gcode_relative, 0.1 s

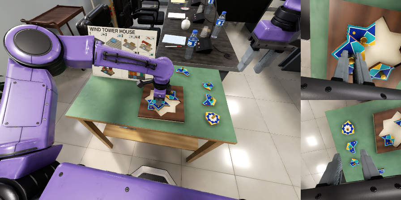R 480 -246 331, 0 0 -100, 0 100 0, 40. L 471 31 84, 0 1 -100, 100 3 0, 15. Base. Camera 122 12 573, 58 10 -81, 18 -98 0

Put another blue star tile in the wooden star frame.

T2 G91 G1 X-0.5 Y-3.5 Z-6.6 A-0.1 B0.0 C-0.8 S0.0
